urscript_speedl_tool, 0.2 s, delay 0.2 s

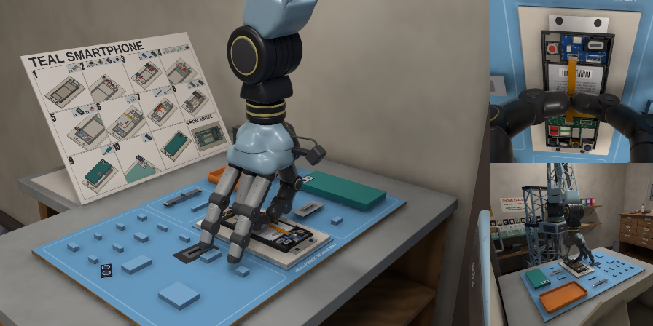R 37 411 784, 3 100 2, -67 3 -74, 1, tips 0 -13 158, 30 110 168, 0 11 161, -30 110 168. Camera 1308, 0 37 93, 100 0 0

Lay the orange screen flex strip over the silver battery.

speedl(in_tool([0.000, 0.000, 0.000, 0.00, 0.00, 0.00]), a=5)
rq_move(247)
set_thumb([0.000, 0.000, 0.000])
set_index([0.000, 0.014, -0.009])
set_middle([0.000, 0.006, 0.001])
set_ring([0.000, 0.012, -0.007])
